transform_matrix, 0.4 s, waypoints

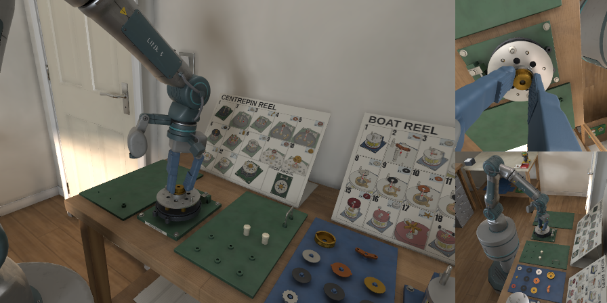R 230 -349 88, -1 14 -99, -5 99 14, 26. Base. Camera -368 -244 431, 86 -35 -37, -35 -93 7
matrix: -0.999 -0.047 -0.010 0.230 -0.048 0.989 0.143 -0.349 0.004 0.143 -0.990 0.088; gripper: 0.026
base: 0.000 0.000 0.000

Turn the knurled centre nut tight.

matrix: -0.999 0.039 0.000 0.232 0.038 0.989 0.145 -0.350 0.006 0.145 -0.989 0.088; gripper: 0.020
